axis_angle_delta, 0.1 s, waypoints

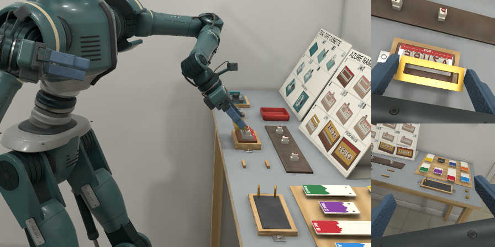R 290 -346 315, 82 52 -24, 57 -72 39, 110. L 438 245 77, 60 28 -75, 42 -91 0, 91. Base. Camera 930 -1292 554, -38 88 -29, 91 40 3

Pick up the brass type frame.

right position: 0.0 0.0 0.0
left position: 0.9 0.7 0.1; rotation: 0.19 0.21 -0.96 0.7; gripper: 7.9
base: 0.0 0.0 0.0
